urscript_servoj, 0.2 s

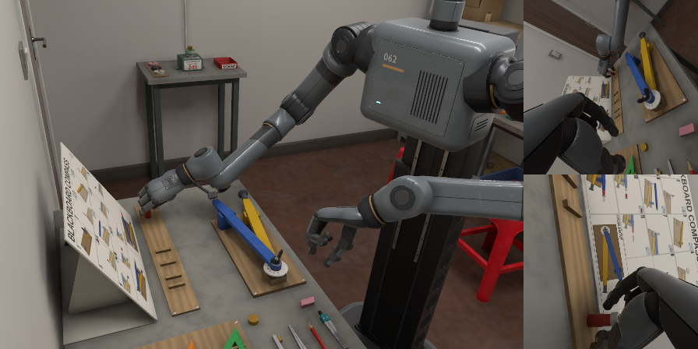R joints -4 38 -16 78 -29 -27 34, 557 -495 41, 25 -60 -76, 97 19 17, 17, tips 17 23 123, 26 69 125, 6 44 75, -13 40 67. L joints 39 73 -71 134 37 -28 -5, 465 73 199, 42 -5 -91, -10 99 -10, 14, tips 17 -25 124, 25 -68 125, 6 -43 74, -13 -40 66. Torso joints 753. Camera 1057 527 791, -59 -64 -49, -76 65 6
servoj([-0.0707, 0.6643, -0.2772, 1.3688, -0.5049, -0.4694, 0.5967]) # right
rq_move(211) # right
set_thumb([0.017, 0.023, 0.123]) # right
set_index([0.026, 0.069, 0.125]) # right
set_middle([0.006, 0.044, 0.075]) # right
set_ring([-0.013, 0.040, 0.067]) # right
servoj([0.6888, 1.2818, -1.2396, 2.3323, 0.6525, -0.4864, -0.0797]) # left
rq_move(217) # left
set_thumb([0.017, -0.025, 0.124]) # left
set_index([0.025, -0.068, 0.125]) # left
set_middle([0.006, -0.043, 0.074]) # left
set_ring([-0.013, -0.040, 0.066]) # left
set_torso([0.753])

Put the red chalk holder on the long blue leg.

servoj([-0.0671, 0.6695, -0.2773, 1.3655, -0.4966, -0.4671, 0.5937]) # right
rq_move(225) # right
set_thumb([0.017, 0.027, 0.123]) # right
set_index([0.026, 0.064, 0.125]) # right
rq_move(218) # left
set_middle([0.006, -0.044, 0.074]) # left
set_ring([-0.013, -0.041, 0.066]) # left
